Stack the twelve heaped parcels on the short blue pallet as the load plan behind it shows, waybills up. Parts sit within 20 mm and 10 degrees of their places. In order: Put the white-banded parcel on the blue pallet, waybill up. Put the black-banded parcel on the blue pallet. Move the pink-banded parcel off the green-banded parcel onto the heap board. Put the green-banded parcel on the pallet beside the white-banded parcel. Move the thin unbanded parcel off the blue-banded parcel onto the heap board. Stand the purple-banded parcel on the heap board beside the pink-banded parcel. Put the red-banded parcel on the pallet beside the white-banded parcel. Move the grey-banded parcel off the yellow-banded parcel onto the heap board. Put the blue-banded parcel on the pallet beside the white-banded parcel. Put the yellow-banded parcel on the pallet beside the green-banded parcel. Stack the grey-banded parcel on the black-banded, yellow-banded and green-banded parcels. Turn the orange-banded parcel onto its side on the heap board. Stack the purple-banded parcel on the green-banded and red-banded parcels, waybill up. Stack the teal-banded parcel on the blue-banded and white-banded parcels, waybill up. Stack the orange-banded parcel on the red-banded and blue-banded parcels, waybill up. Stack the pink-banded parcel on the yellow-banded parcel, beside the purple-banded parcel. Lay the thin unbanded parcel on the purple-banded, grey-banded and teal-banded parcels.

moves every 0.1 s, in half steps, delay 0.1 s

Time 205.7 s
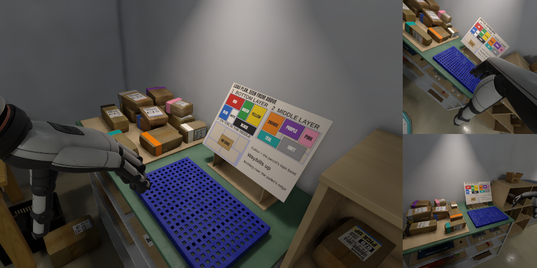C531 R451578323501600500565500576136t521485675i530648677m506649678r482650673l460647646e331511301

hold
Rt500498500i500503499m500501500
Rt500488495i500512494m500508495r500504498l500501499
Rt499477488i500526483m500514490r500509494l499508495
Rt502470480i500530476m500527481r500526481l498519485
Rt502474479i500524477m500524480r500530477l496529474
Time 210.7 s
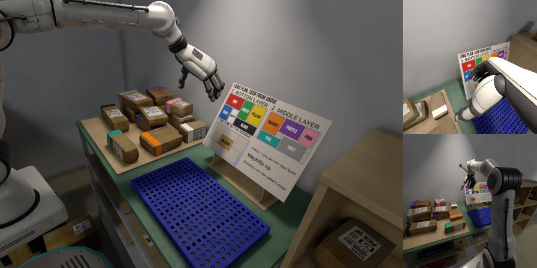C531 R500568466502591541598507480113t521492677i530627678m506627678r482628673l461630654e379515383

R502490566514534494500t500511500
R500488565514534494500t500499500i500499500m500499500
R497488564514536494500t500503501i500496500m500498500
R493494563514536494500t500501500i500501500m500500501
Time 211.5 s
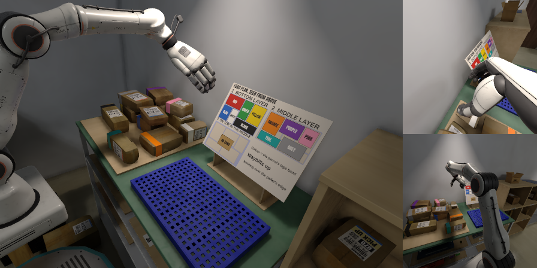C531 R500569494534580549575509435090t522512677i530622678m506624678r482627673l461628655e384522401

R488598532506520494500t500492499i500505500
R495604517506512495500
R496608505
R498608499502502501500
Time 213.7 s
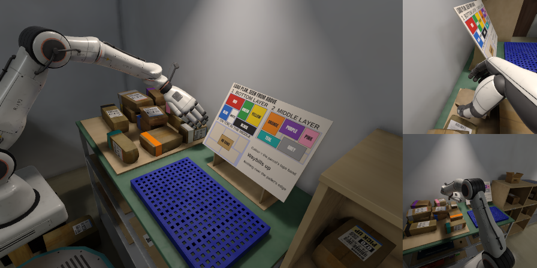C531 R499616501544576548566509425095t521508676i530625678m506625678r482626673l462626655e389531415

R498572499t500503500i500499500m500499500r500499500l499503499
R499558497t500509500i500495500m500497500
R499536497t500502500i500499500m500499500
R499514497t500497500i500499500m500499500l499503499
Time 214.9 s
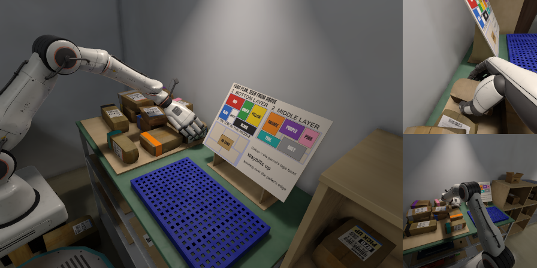C531 R499633502544576548566509425073t522519677i530613678m506613678r482613673l461616655e392537419

R499496497t501519498i500492499m500497499r500498500
R501478498
R501456498t500519498i500487499m500492499r500496499l500495500
R501442498
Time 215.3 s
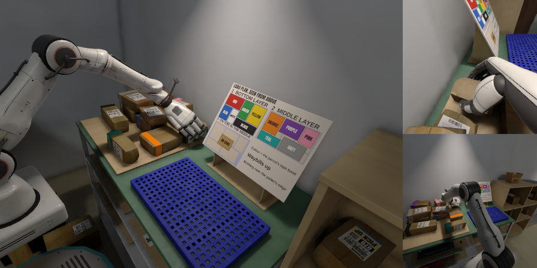C531 R499632502544576548566509425070t522523676i530615678m506615678r482614673l461616655e392536419

R499446497t500518497m500492499
R499466497
Rt500519497m500494499
hold
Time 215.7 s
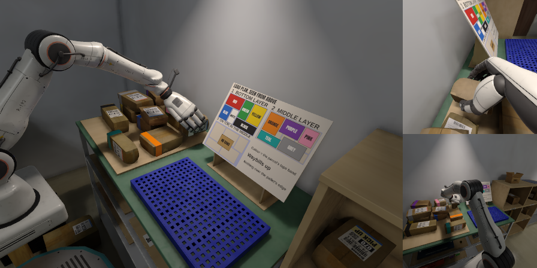C531 R499622502544576548566509425069t522523677i530613678m506614678r482613672l461612655e390533416

hold
R498472487497500503500
R496444472493500508500
R495424448488500517500
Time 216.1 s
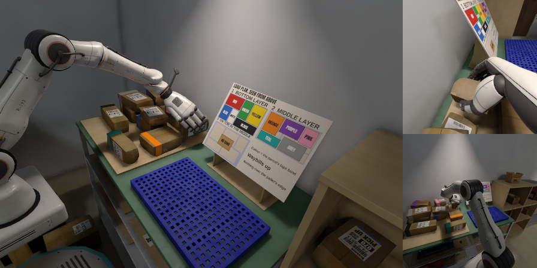C531 R499620501543577547565509425069t522523676i530613678m505614678r482613672l461612655e389533416

R493424429483500526500
R492424418480498529500
R492432413478498531500
R492448413478498531500
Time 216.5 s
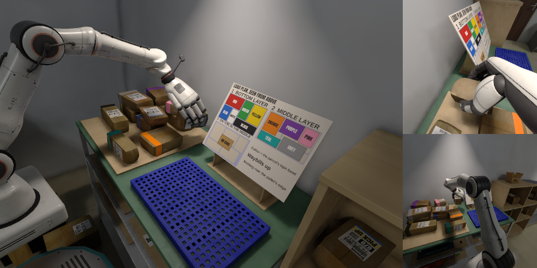C531 R497605487530588538564511424069t522523676i530613678m505614678r482613672l461612655e388527407

R492460412475498532500
R490478411475498532500
R492494412476498530500
R493514410476498530500
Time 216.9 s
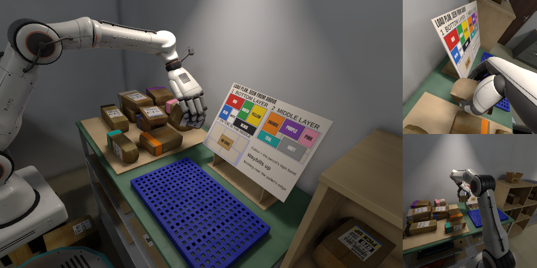C531 R494597468508597522562512423069t522523676i530613678m505614678r482613672l461612655e390526403

R491528409475498532500
R491536409475498532500
R492534412476500530500
R491536409473500531500
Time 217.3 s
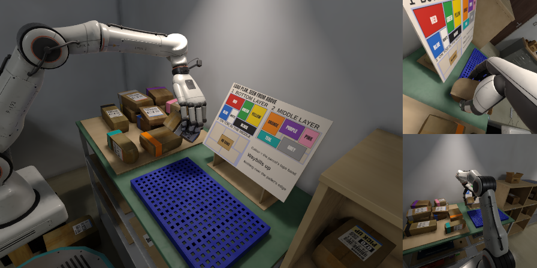C531 R491602448486599505561513422069t522523676i530613678m505614678r482613672l461612655e396528402

R491538409473498531500
R490540411475498532500
R491540409475498532500
R491540409474498530500
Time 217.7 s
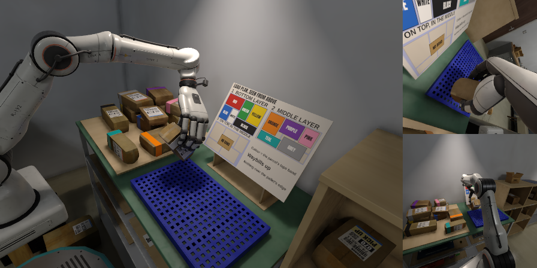C531 R488610427464593488558512420069t522523676i530613678m505614678r482613672l461612655e403532401

R489540408474498530500
R489540408473498531500
R490542413474498530500
R490548419476498528500
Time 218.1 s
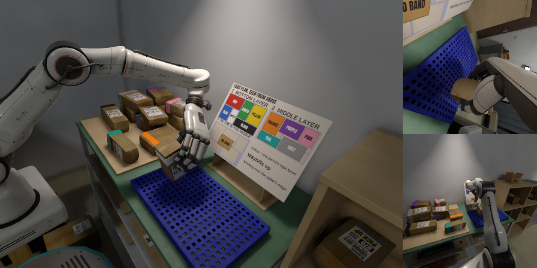C531 R485618407445579472557510418069t522523676i530613678m505614678r482613672l461612655e411538400

R490552432480498523500
R494548458488498513500
R495538482494500505500t500515498i499492499m500495499r500498500
R497518497497500501500t500505500i500497500m500498500r500499500
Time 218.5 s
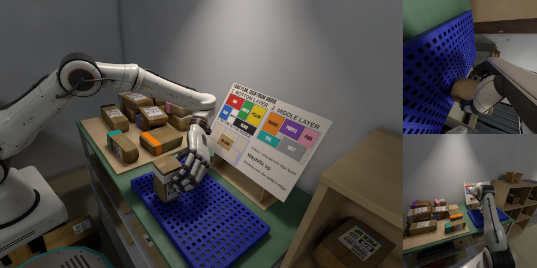C531 R483628393434565462556509418069t522523676i530613678m505614678r482613672l461612655e417544399

R498506499t500499500i500501500m500501500r500501500l500501500
Rt500499500i500501500m500501500r500502500l500502500
Rt500499500i500502500m500502500r500502500l500503500
Rt500499500i500502500m500502500r500503500l500503500
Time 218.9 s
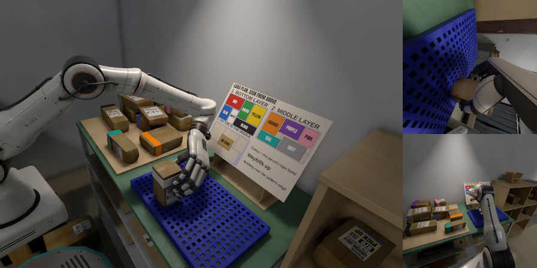C531 R483630393433564461556508417073t522520677i530615678m505615678r482614672l461613655e418546400

Rt499493500i500505500m500506500r500506500l500507500
Rt499487500i500510500m500510500r500511500l501513500
Ri500508500m500508500r500508500l501509500
Rt500494500i500504500m500504500r500505500l501503500
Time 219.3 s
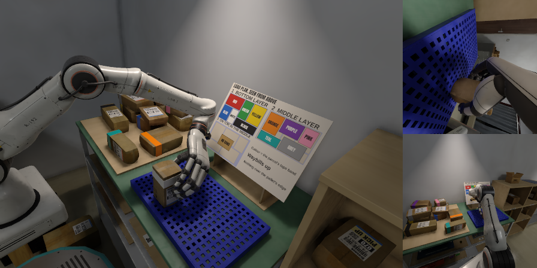C531 R483630393433564461556508417091t521511677i530623678m505623678r482623672l461625655e418546400

Rl500502500
hold
Rl500501500
Rl500501500
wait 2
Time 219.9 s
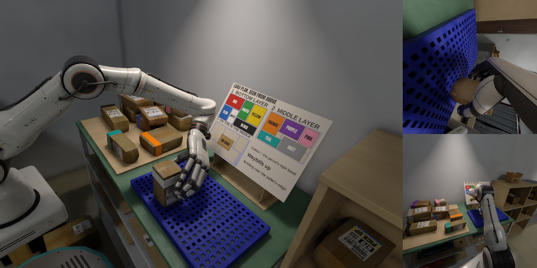C531 R483630393433564461556508417096t521508677i530625678m505625678r482626672l461628655e418546400

hold
R496498499
hold
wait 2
R498470499
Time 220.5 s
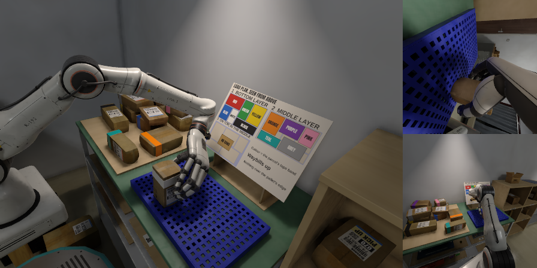C531 R483630393433564461556508417096t521508677i530625678m505625678r482626672l461628655e418545400

R498438499
R498408499
R498396499
R498392499502500501500
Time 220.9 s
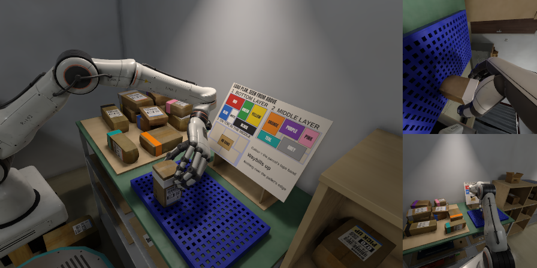C531 R483616393434564461556508417096t521508677i530625678m505625678r482626672l461628655e416542399

R499400497504498499500
R501430492513496498500
R500464485523494495500
R500486481530490493500
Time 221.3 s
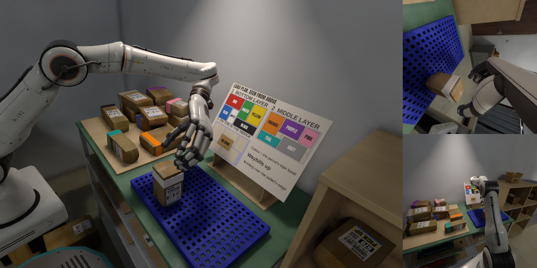C531 R484599392436568465558513420096t521508677i530625678m505625678r482626672l461628655e411536395

R500494481534488492500
R501498484534486492500
R503500484534484492500
R503502484534482492500
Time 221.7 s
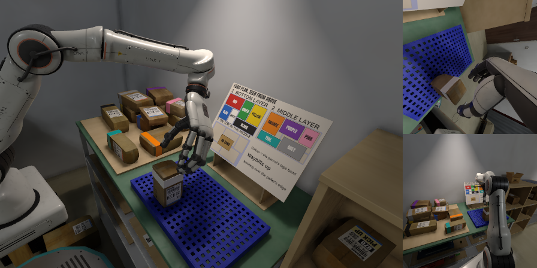C531 R485598389442578476566528431096t521508677i530625678m505625678r482626672l461628655e402527387

R502502482534480492500
R502502482532480491500
R501502484532480493500
R503502484532478493500
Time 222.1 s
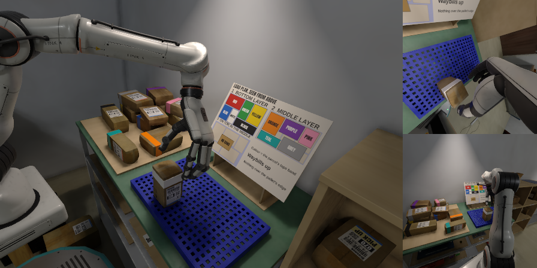C531 R486600386448584488577540450096t521508677i530625678m505625678r482626672l461628655e394520379

R503502484530478493500
R503502484530476493500
R501504484529476494500
R503504484529476494500
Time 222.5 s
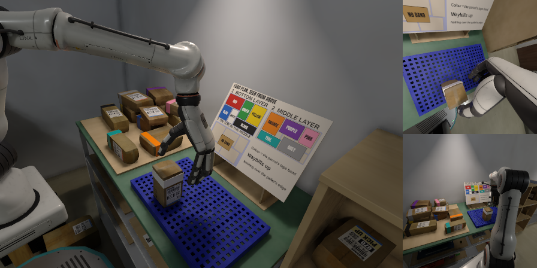C531 R487601383452588498585546475096t521508677i530625678m505625678r482626672l461628655e388517374

R503504484530476493500
R504504482530476493500
R504504482529476494500
R504506482529476494500
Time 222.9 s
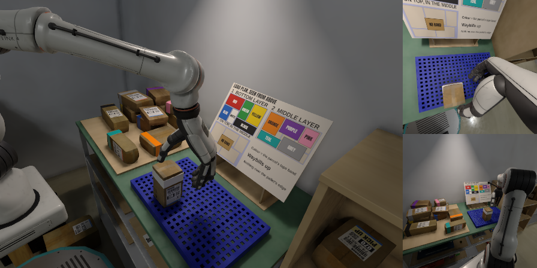C531 R488602380455589507589545502096t521508677i530625678m505625678r482626672l461628655e385516369

R503506484532478493500
R503506484532478493500
R504506482532478493500
R504506482531480495500
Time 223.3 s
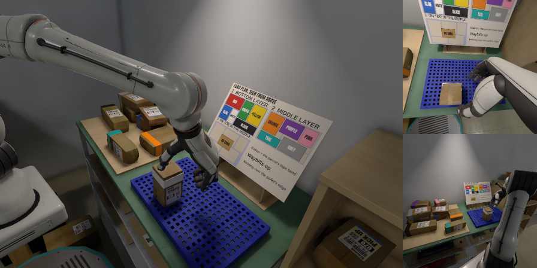C531 R490603378456588519588538528096t521508677i530625678m505625678r482626672l461628655e388517365

R505506483533482496500
R505506483533482494500
R504508482535484494500
R504508482537486497500
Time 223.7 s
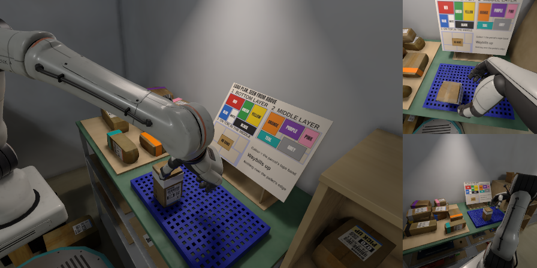C531 R491605375456584533584525548096t521508677i530625678m505625678r482626672l461628655e395520359

R506508481536488499500
R505508483536490499500
R505510483535490501500
R503510484533494502500
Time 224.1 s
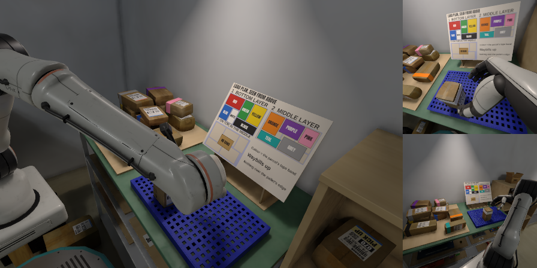C531 R492606372454573550579508561096t521508677i530625678m505625678r482626672l461628655e404527351

R502508488526496504500
R499504496514498502500
hold
hold
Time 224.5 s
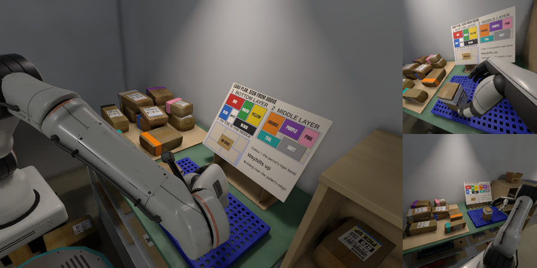C531 R493607370451564559577499564096t521508677i530625678m505625678r482626672l461628655e411534345

R497498501
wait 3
R497500503
hold
hold
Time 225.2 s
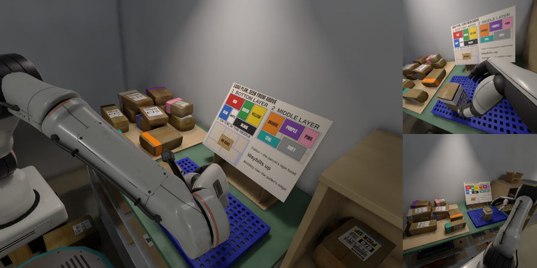C531 R493607370451564559577500564096t521508677i530625678m505625678r482626672l461628655e411534345

hold
R486514512500502500500
R472534529
R460548546
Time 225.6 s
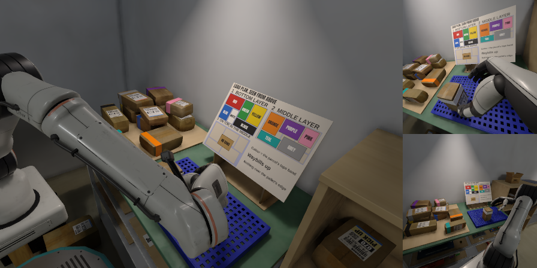C531 R492608371452564559577500563096t521508677i530625678m505625678r482626672l461628655e410534346

R455558555
R453556555
R457550549
R470536535
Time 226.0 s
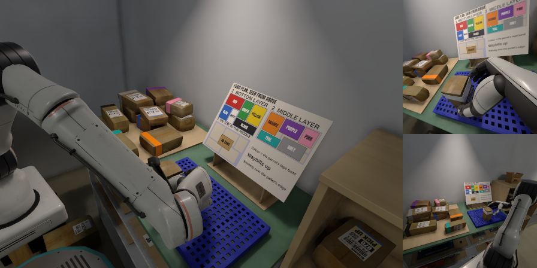C531 R483620382451564560577500563096t521508677i530625678m505625678r482626672l461628655e407530350

R480524523
R491508510
hold
R498498499
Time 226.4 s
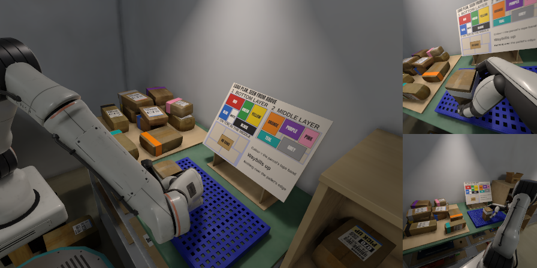C531 R479626388452564560577500563096t521508677i530625678m505625678r482626672l461628655e407529352

Rt500502500i500498500m500497500r500497500l500498500
Rt500508500i500493500m500492500r500491500l500492500
Rt500511500i500489500m500488500r500488500l500490500
Rt500511500i500489500m500488500r500488500l499493499
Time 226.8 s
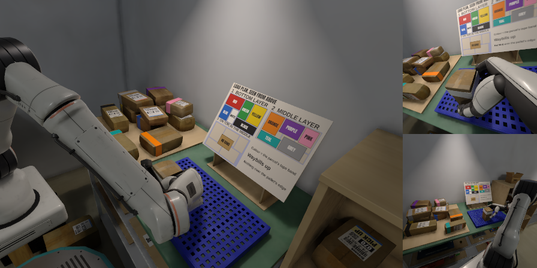C531 R479626387452564560578500563090t521510677i530622678m505622678r482622672l462624656e406529352

Rt500510500i500489500m500490500r500495500l499492499
Rt500508500i500495500r500495500l500496500
Rt500499500i500499500m500499500r500494500l500494500
Rt500507499i500497499m500499499r500495500
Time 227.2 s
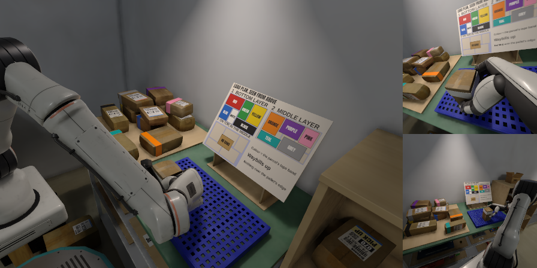C531 R479626387452564560578500563070t522519677i530611678m505611678r482612673l461612655e406529352

Rt500515498i500493499m500497499r500499500
Rt501521497i500491499m500495499r500499500
R497496501
R497484501t500521497i500488498m501492498l500497500
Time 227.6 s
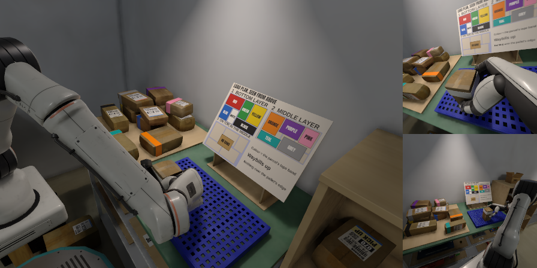C531 R479626387452564560578500563068t522521677i530610678m505610678r482610673l461609655e406529352

R499468502i500487498r501497499
R500460500
R498462499m500492499
R498478499
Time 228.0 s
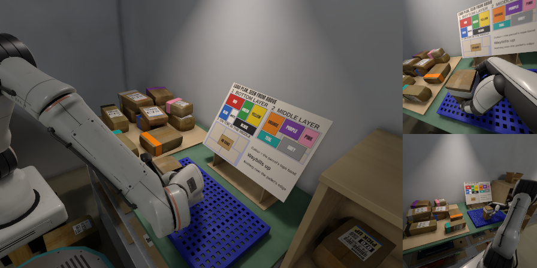C531 R479621387452564560578500563067t522521676i530610678m506610678r482609672l461606655e404527352

R497490501
hold
hold
R499494502491502501500
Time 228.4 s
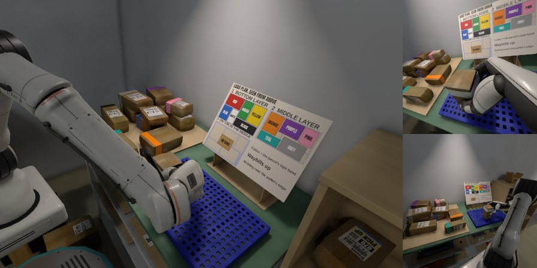C531 R479618387452564559578500563067t522521676i530610678m506610678r482609672l461606655e403526353

R499490504481504500500
R498486506471506499500
R496486505466508500500t501519498i499489499m500493499r500498500
R498486506464512501500
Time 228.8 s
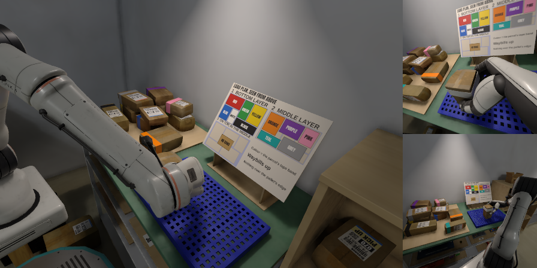C531 R479617388453571552579508560067t522521676i530610678m506610678r482609672l461606655e398523356

R496486505466514502500
R498486506468516502500
R498490506467516504500t500518498i500490499
R498492506467518504500
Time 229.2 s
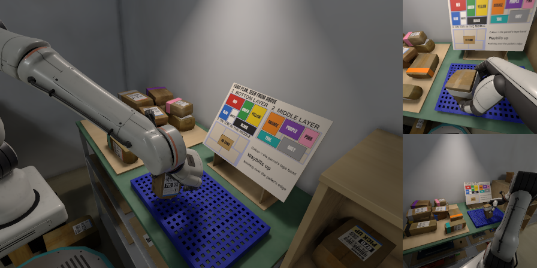C531 R479615388456581538585524547067t522521677i530610678m505609678r482609672l461606655e388517362

R499492504470520503500t500517498
R499494504470522503500
R499496504472522504500
R499498504472522504500
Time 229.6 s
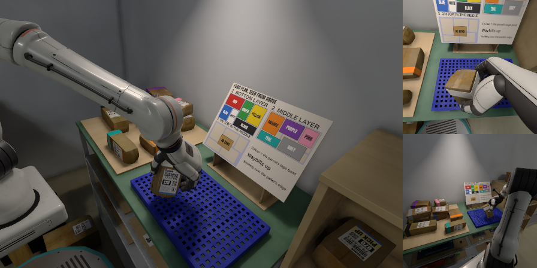C531 R479615388458587525589536527067t522521677i530610678m505609678r482609672l461606655e380514366

R499500504472522504500i500491499m501494499
R499500504472524504500
R499502504474524504500
R501504504474524502500
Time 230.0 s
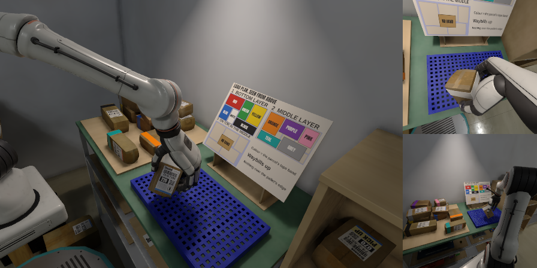C531 R479615388459590515591542502067t522521677i530610678m506610678r482609673l461606655e377513369

R501504504472524502500
R499506504472526504500
R499508504472524502500
R499510504472522502500
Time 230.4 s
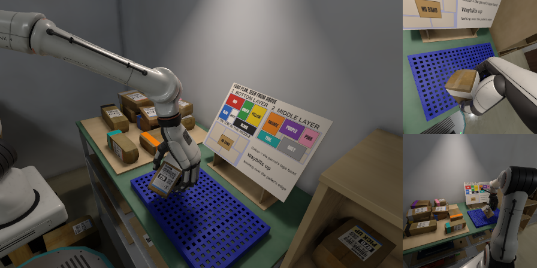C531 R480616388459591505588541476067t522521677i530610678m506610678r482609673l461606655e378514372

R499508504472522502500
R499512504470524503500
R501512504470522503500
R500514506470520503500
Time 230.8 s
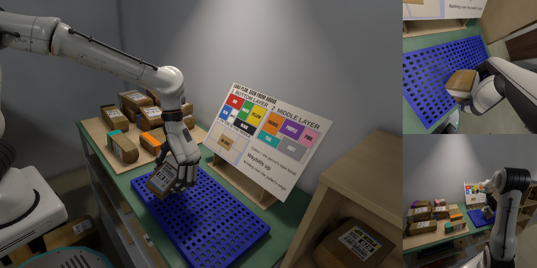C531 R480618388459591493581534453067t522521677i530610678m506610678r482609673l461606655e383515376

R501516504468520502500
R499518504468518502500
R498520506468516502500
R501522504467514504500
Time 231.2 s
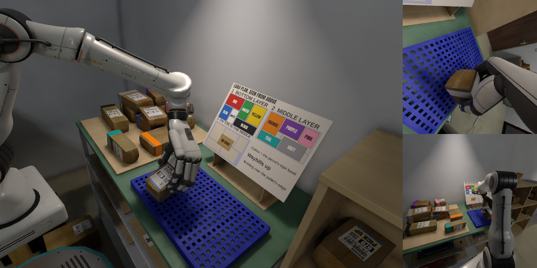C531 R480621389456587479572521434067t522521677i530610678m506610678r482609673l461606655e392520383

R501524504467512506500
R499524504470510507500
R499522504477508505500
R497512501487504502500
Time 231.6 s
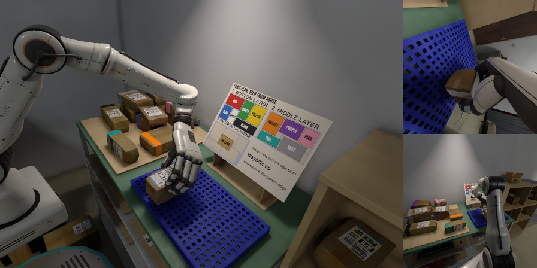C531 R481626389451579464565506424067t522521677i530610678m506610678r482609673l461606655e403528392

hold
hold
R498498499501498503500
hold
